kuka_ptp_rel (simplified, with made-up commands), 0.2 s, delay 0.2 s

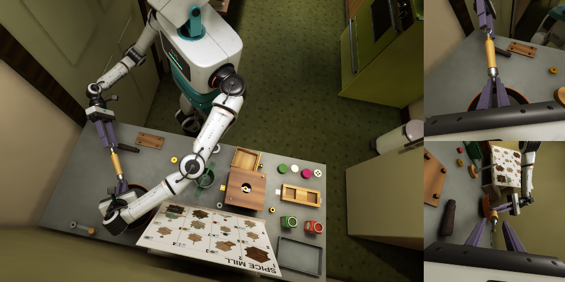R joints 30 17 -31 86 -87 54 -132, 539 54 956, 23 95 -22, 39 12 91, 46. L joints 74 29 -69 32 -68 95 -102, 580 223 913, -16 -65 -74, -97 23 0, 11. Torso joints 382. Base. Camera 408 559 1866, -25 -28 -93, -82 57 5

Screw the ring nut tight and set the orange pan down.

R: PTP_REL {A1 0.13, A2 -0.09, A3 0.01, A4 -0.29, A5 0.08, A6 0.07, A7 -0.19}
R: GRIP(0.0)
L: PTP_REL {A1 0.01, A2 -0.03, A3 0.00, A4 -0.08, A5 0.00, A6 0.01, A7 -0.04}
L: GRIP(0.2)
